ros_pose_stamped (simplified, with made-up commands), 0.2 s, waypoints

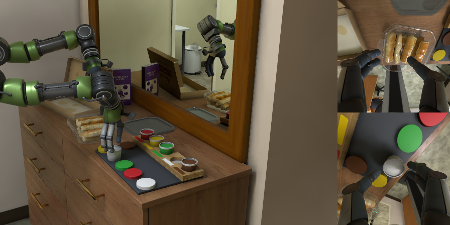R 405 -329 969, 0 1 -100, -84 -54 0, 59, tips 0 -38 145, 12 37 147, -12 37 147. L 504 -32 1052, -1 -4 -100, -19 -98 4, 58, tips 0 38 146, 12 -37 146, -12 -37 147. Base. Camera -336 -1530 1588, 60 73 -34, 78 -63 2
right_pose: {position: {x: 0.4053, y: -0.3292, z: 0.9691}, orientation: {x: -0.877, y: 0.480, z: 0.003, w: 0.002}}
right_gripper: {position: 0.0587}
right_thumb: {thumb_x: 0.0000, thumb_y: -0.0384, thumb_z: 0.1453}
right_index: {index_x: 0.0115, index_y: 0.0373, index_z: 0.1469}
right_middle: {middle_x: -0.0115, middle_y: 0.0375, middle_z: 0.1467}
left_pose: {position: {x: 0.5043, y: -0.0322, z: 1.0518}, orientation: {x: 0.995, y: -0.093, z: -0.001, w: 0.018}}
left_gripper: {position: 0.0581}
left_thumb: {thumb_x: 0.0000, thumb_y: 0.0382, thumb_z: 0.1456}
left_index: {index_x: 0.0115, index_y: -0.0366, index_z: 0.1465}
left_middle: {middle_x: -0.0115, middle_y: -0.0373, middle_z: 0.1469}
base: {forward: 0.0000, left: 0.0000, turn_left: 0.000}

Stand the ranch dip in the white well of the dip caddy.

right_pose: {position: {x: 0.4056, y: -0.3298, z: 0.9476}, orientation: {x: -0.877, y: 0.481, z: 0.001, w: 0.002}}
right_gripper: {position: 0.0589}
right_thumb: {thumb_x: 0.0000, thumb_y: -0.0387, thumb_z: 0.1454}
right_index: {index_x: 0.0115, index_y: 0.0376, index_z: 0.1470}
right_middle: {middle_x: -0.0115, middle_y: 0.0378, middle_z: 0.1467}
left_pose: {position: {x: 0.5044, y: -0.0321, z: 1.0519}, orientation: {x: 0.995, y: -0.093, z: -0.001, w: 0.018}}
left_gripper: {position: 0.0584}
left_thumb: {thumb_x: 0.0000, thumb_y: 0.0388, thumb_z: 0.1456}
left_middle: {middle_x: -0.0115, middle_y: -0.0379, middle_z: 0.1468}
base: {forward: 0.0000, left: 0.0001, turn_left: 0.000}
